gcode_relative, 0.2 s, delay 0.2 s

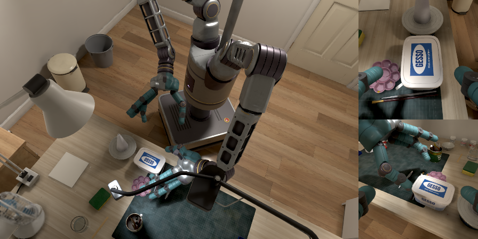R 467 371 989, 31 87 -38, 94 -33 0, 159, tips 0 -95 232, 37 164 206, 0 92 235, -37 161 210. L 527 562 892, 56 -52 -64, -71 -71 -4, 132, tips 0 82 232, 37 -164 207, 0 -78 235, -37 -164 207. Camera 659 937 2017, -23 -45 -86, -94 32 8

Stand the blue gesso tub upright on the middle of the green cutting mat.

T1 G91 G1 X0.0 Y0.0 Z0.0 A0.0 B0.0 C0.0 S159.7
T2 G91 G1 X12.7 Y-16.2 Z-22.8
